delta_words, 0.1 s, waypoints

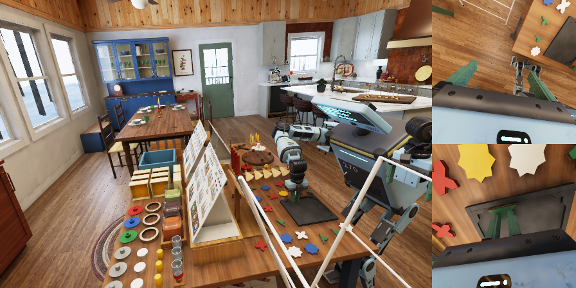R 389 738 1044, 0 100 1, 98 0 17, 16. L 622 441 657, 0 100 0, -31 0 95, 110. Base. Camera 763, -2 35 94, 100 6 0

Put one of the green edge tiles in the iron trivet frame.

R right 0 ccw 1 open 5 L right 0 B500500500
